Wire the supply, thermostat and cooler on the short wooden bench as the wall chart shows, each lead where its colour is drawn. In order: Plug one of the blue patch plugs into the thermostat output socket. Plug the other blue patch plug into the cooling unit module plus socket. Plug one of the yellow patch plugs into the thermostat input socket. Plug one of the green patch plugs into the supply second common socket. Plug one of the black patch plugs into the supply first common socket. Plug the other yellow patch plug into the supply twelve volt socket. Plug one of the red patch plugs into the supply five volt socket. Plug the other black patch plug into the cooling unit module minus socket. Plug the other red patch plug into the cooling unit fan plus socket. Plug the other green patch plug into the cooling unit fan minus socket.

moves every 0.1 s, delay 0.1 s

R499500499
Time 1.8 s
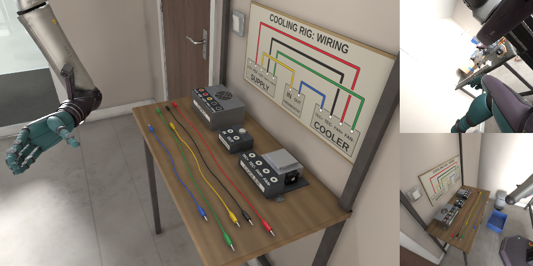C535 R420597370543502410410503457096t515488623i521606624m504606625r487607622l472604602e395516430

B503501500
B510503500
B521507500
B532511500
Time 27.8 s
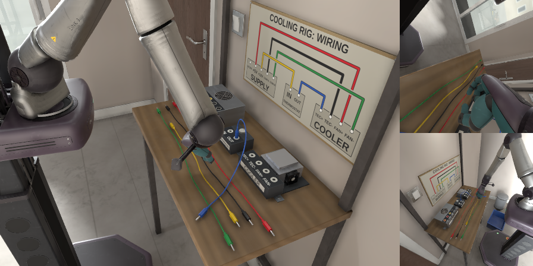C535 R501646419533591524433505574012t517528606i517566608m506543574r490540566l479539560e467518401

R498502462484493517500e516514526
R499505463483494517500e520521533
R501508464483495517500e524529539
R504512466482496517500e528538543
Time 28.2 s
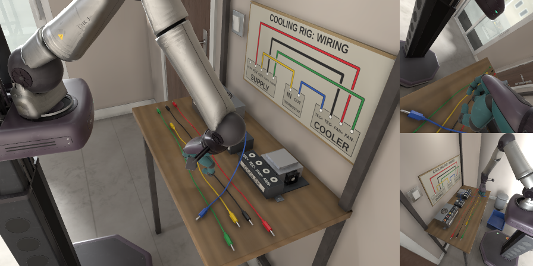C535 R499647406512599509426503567012t517528606i517566608m506543574r490540566l479539560e473524411

R508517469482496517500e529547543
R511520473482497516500e528556542
R512523478482497516500e525563540
R512521484483498514500e519560534
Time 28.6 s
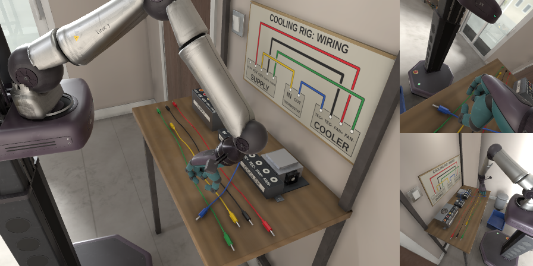C535 R501652396494600492423500564012t517528606i517566608m506543574r490540566l479539560e480536421

R510518490487498511500e513550524
R507513494491499506500e508534514
R503508496
R501504497
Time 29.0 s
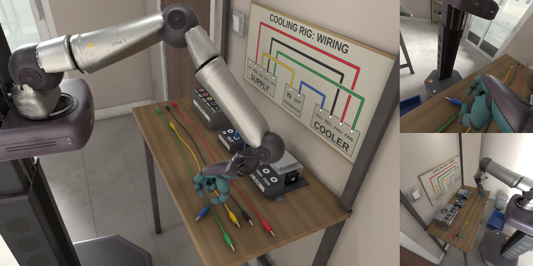C535 R504658391480595476422499563012t517528606i517566608m506543574r490540566l479539560e486554430

hold
R500500499500500500500
hold
R499499500
hold
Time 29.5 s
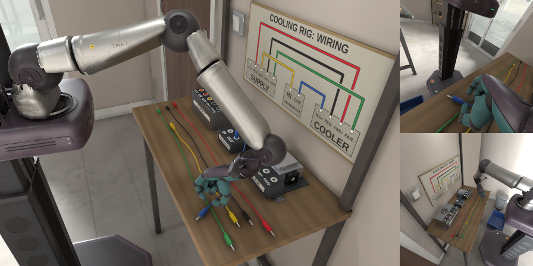C535 R505659390480595475422500563012t517528606i517566608m506543574r490540566l479539560e486555430

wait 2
R494508497500499500500
R490516495500498500500
R488521494
R491520495
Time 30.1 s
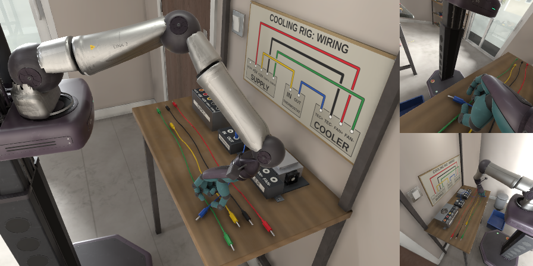C535 R503662389480595474421500562012t517528606i517566608m506543574r490540566l479539560e487558430

R495515497
R497511498t501505500i501495500
R498506500
R499503500t500504500i500495500
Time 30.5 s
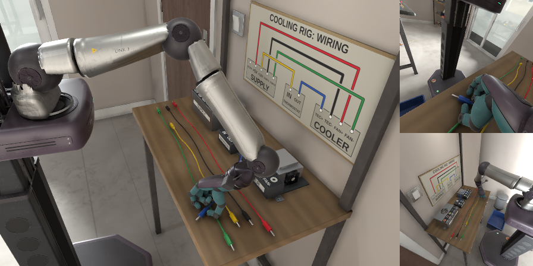C535 R501667388480595474421500561010t517529606i517565608m506543574r490540566l479539560e487560430

Ri501495500
Ri501495500
R499501500t500502500i501495500
Rt500500499i500498499
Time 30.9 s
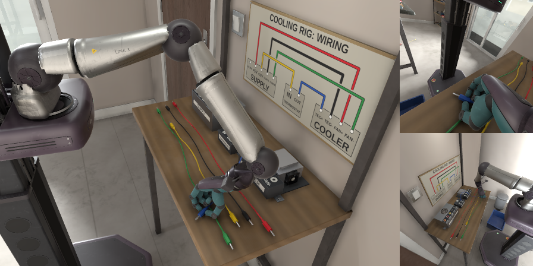C535 R501668388480595474421500561003t518533606i519559608m506543574r490540566l479539560e487561430

Rt500504498i500495497m500500498r500500498l500501498
Rt500508496i501492495m500500497r500500497l501500497
Rt501510496i502491495m500500497r500500497l501500497
Rm500500497r500500497l501501497
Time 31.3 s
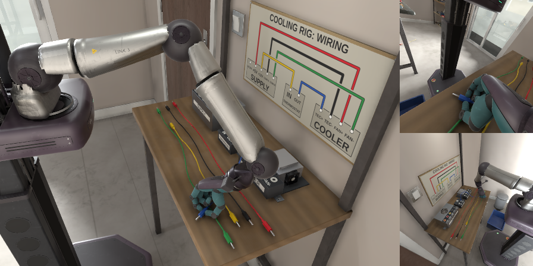C535 R501668388480595474421500561001t518534605i519556607m506543572r490540564l479539557e487561430

Rm500500497r500500497l501500498
Ri501491496m500500497r500500497l500500498
Rm500500497r500500497l500500498
hold
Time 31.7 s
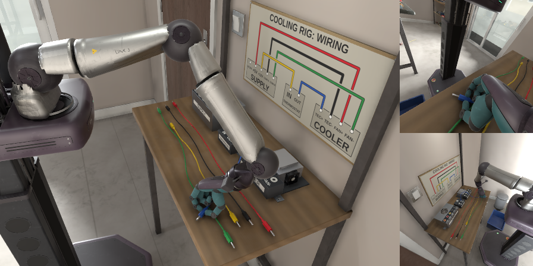C535 R501668388480595474421500561000t518534606i519556607m506543568r490540560l479540554e487561430

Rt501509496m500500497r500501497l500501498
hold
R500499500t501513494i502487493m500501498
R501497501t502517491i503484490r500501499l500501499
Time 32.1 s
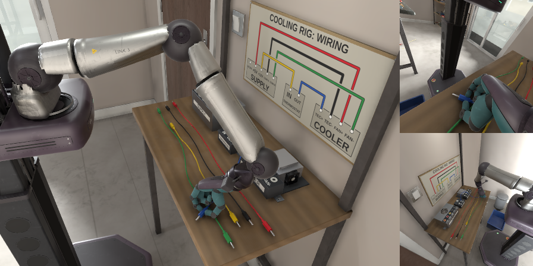C535 R501668388480595474421500561000t518534606i519556607m507544565r490541557l479540552e487561430

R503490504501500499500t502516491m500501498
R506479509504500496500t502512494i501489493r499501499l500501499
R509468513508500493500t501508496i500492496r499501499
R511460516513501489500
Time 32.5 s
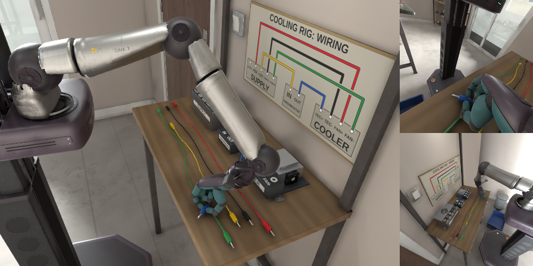C535 R502665390481595475421500561001t517535606i518556607m507545563r490542556l478542551e487559430

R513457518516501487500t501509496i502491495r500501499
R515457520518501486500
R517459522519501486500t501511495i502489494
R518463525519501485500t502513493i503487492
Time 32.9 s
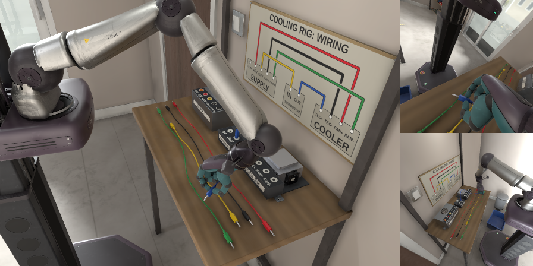C535 R507652396495599491421501562001t517534606i519556608m507545562r490543556l478542551e483544429

R520466527519501485500t502515492i503486491
R522471530519501485500t502514492
R524474532519501485500e490480484
R524477534519501485500t501511495i502489494
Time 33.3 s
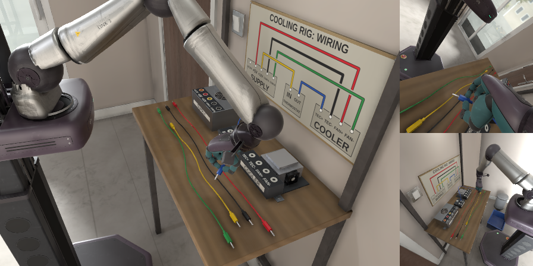C535 R516639407515598516422501563001t517535606i519556608m507545562r490543556l478542551e478531423

R525479534519502485500
R525481535519502485500t501508496i502492495
R526485535519501485500t501510495i502490494
R527490537519501485500t502512494i502488493
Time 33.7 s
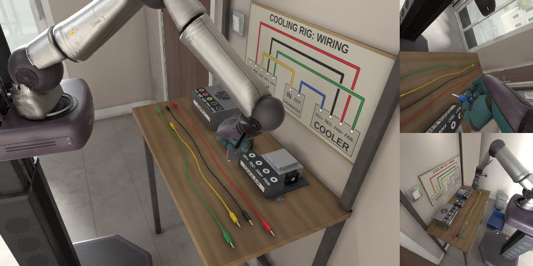C535 R525633418530590533424501565001t517535606i519556608m507545562r490543556l478542551e476528420

R527499536519501485500t502510495i502490494
R526512535519501485500t502512494i503488493
R524523530518501484500t501514492i501487491
R521530525519502484500t502516491i502485490
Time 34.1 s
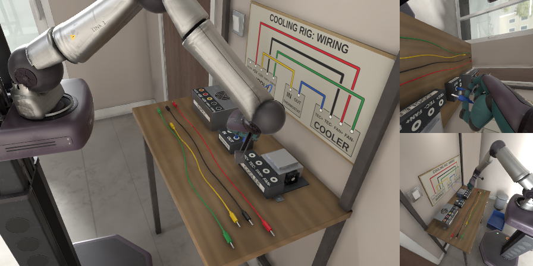C535 R536632432546572552425500566001t518534606i518556608m507545562r490543556l478542551e479533415

R515531519517502486500t502517490i504484489
R511527513514501489500t502518489i503483488
R507520509509501492500
R504512505t502517490i504484489
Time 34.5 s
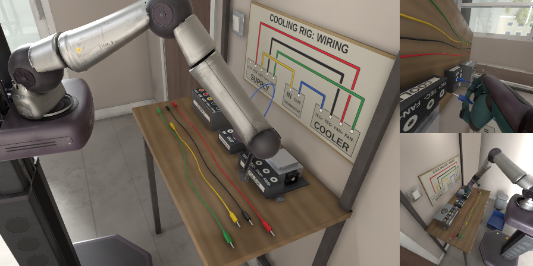C535 R542641439557553563426500567001t518535606i519556608m507545562r490543556l478542551e483544409

R501507503t501512494i502488493
R499504500t500508496i501491495
R499503500
hold
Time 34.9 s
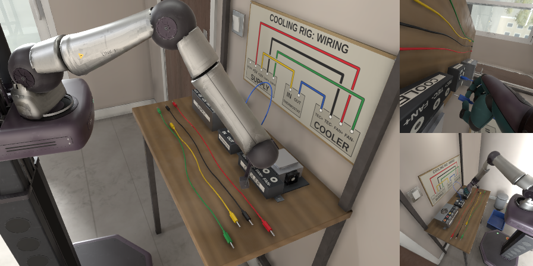C535 R543644440558550564426500567001t518534606i518556608m507545562r490543556l478542551e484546409

R499501500
hold
hold
hold
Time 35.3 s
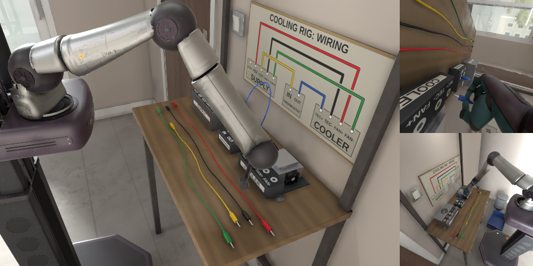C535 R543645440558550564426500567001t517534606i518556608m507545562r490543556l478542551e484546409

R499502500
R498505500
R498507500
R499506500
R499505500
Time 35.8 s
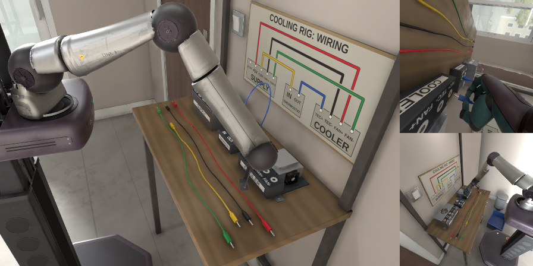C535 R543646440558550564426500567001t517534606i518556608m507545562r490543556l478542551e484547409

R499504500
hold
R499502500
hold
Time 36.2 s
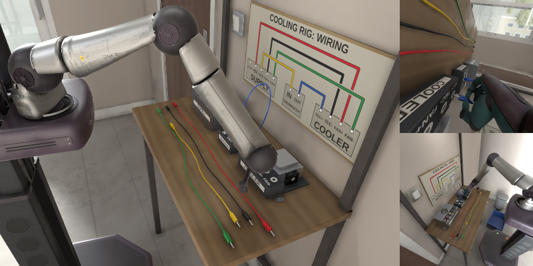C535 R543648440558550564426500567001t517534606i518556608m507545562r490543556l478542551e485549409

hold
hold
R497500497
R496500495
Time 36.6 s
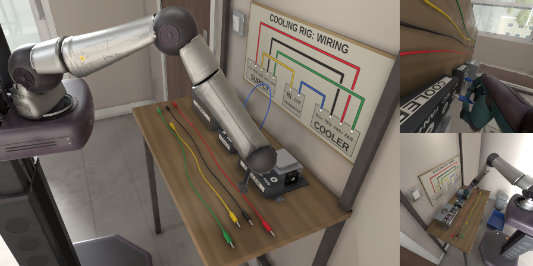C535 R543648440558550564426500567001t517534606i518556608m507545562r490543556l478542551e485549409

R495502493
R496505494
R497508495t502510495i502490493
R499510497t502512494i503488492
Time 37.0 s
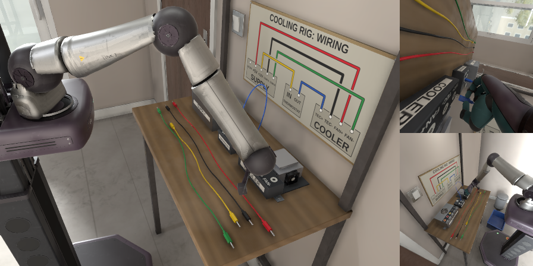C535 R542649439558550564426500567001t517534606i518556609m507545562r490543556l478542551e485550408

R500511498t502514493i503486491
R501510498t503515492i504485490
R501511498t503517491i504483489
R501512499i504482488
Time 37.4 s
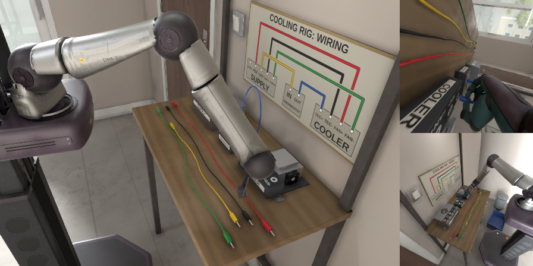C535 R542651438558550564426500567001t516535606i518556608m507545562r490543556l478542551e485552407

R500512498t504517491
R499511498i504482488
R498507499
R498507500
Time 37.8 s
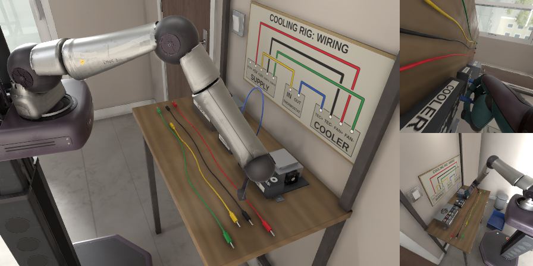C535 R542652438558550564426500567000t515535605i518557609m507545562r490543556l478542551e486553407

R498504500
R498502500
R498501500
hold
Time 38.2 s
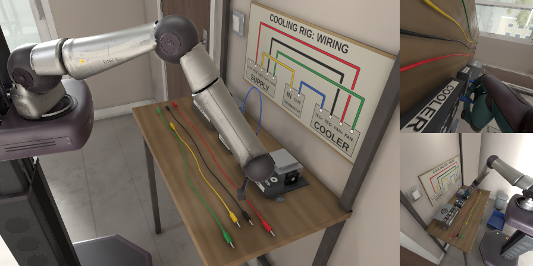C535 R542652438558550564426500567000t515535605i518556609m507545562r490543556l478542551e486553407

hold
R499500500
R499498500
R499497500
R499497500
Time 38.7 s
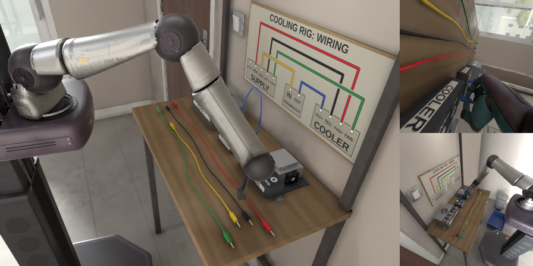C535 R542652438558550564426500567000t516535606i518556609m507545562r490543556l478542551e485552407

Rt503514493i503486491
Rt502509495i502490494m500501499
Rt502510495m500501500
R499498500t502512494i503488493
Rt502514492i503486491m500500501
Rt502515491i503485490
Rt501508496i502492495
Rt499500500i499500500
Rt499498500i499502500m500500499
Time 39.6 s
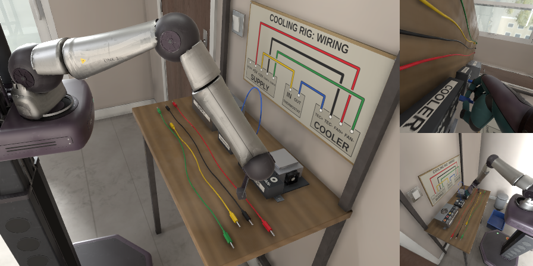C535 R542652438558550564426500567001t517535606i519556609m506546563r490543556l478542551e485552407

Rt500495500i499504499
Rt500493498i499510499m500499502r500499502l500499501
Rt500492500i499509499m500498507r500498506l501497503
Rt501498501i500505500m500499508r500499504l500499504
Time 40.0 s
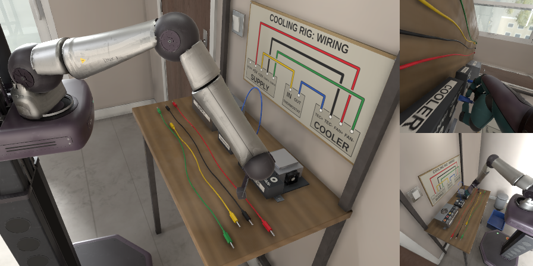C535 R542651438558550564426500567009t517530606i518562608m507545563r490543556l478542551e485551408

Rm500499507r500497504l500499503
Ri500499500m500500505r500498504l500501504
hold
R498499499m500500502
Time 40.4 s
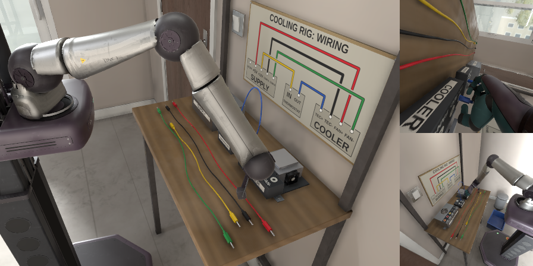C535 R542651438558550564426500567013t517527607i518566608m507543573r490539563l478540557e485552408

Rr500501502l500500501
R495497496
R492495492
R489493487498498500500l501499501
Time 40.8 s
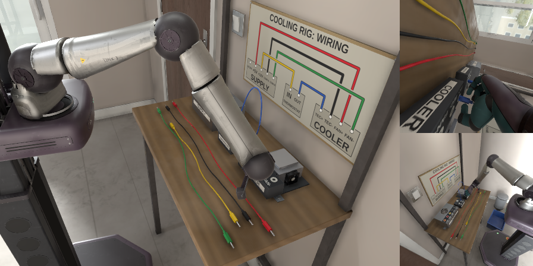C535 R541651438558550564426500567012t517528607i517566608m507543574r490540565l478540558e485551407

R487492484496496500500r500500501
R487492483491492499500
R488492483487489499500l500499501
R488493482484486499500
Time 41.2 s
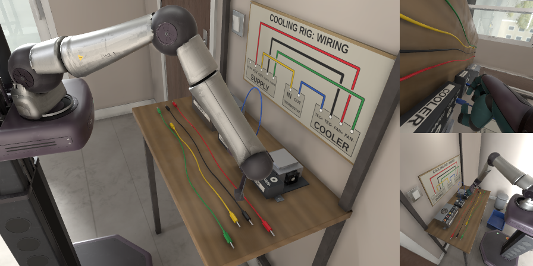C535 R537649433555554564423504563012t517528607i517566608m507543574r490540566l479539559e484546408

R489493482482485499500
R489494481481485499500
R490494481481484499500e496487518
R490496481481484500500
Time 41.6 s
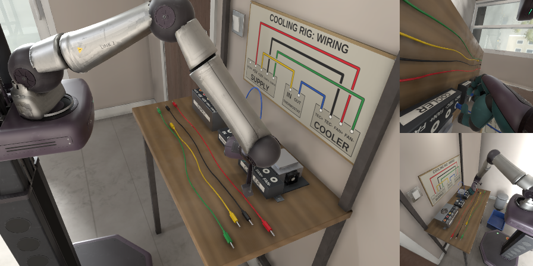C535 R533647426545566560413517547012t517528607i517566608m507543574r490540566l478539560e482541415

R491497480481484500500
R491499480481485500500
R492500480481485499500
R493500480481485499500
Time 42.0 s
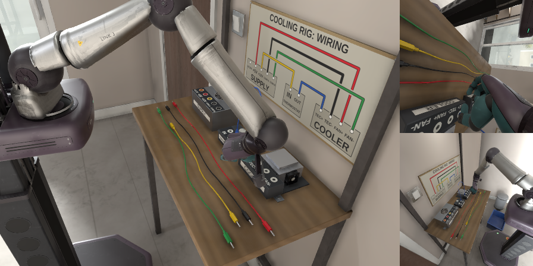C535 R530647420536577553407524528012t517528607i517566608m507543574r490540566l478539560e482539419

R493501481481484499500
R493502480481484499500
R493503481481484499500
R493503480481485499500
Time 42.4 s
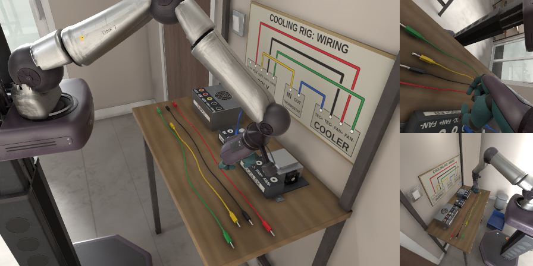C535 R527648412527588539404529502012t517528607i517566608m507543574r490540566l478539560e480537429

R493504481481485499500e496506532
R493504480482485499500e496514540
R493505481481485499500e495519546
R493505481481485499500e494522546
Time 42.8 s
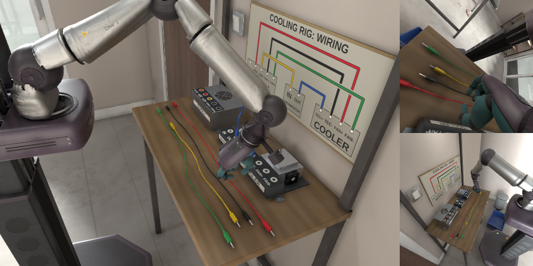C535 R525650405522595524406527479012t517528607i517566608m507543574r490540566l478539560e479541442

R493505482481484499500e492525547
R492506481481484499500e490531548
R493507482481485499500e488530545
R493508482481485499500e488533541
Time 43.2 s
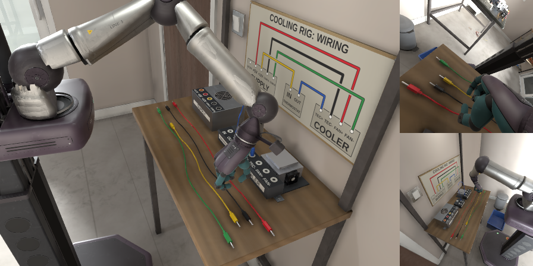C535 R523652399520598509411522459012t517528607i517566608m507543574r490540566l478539560e477547453

R493509482481485499500e486537540
R492510483481484499500e484537538
R492511485481485499500e481543538
R493510488483486499500e480542534
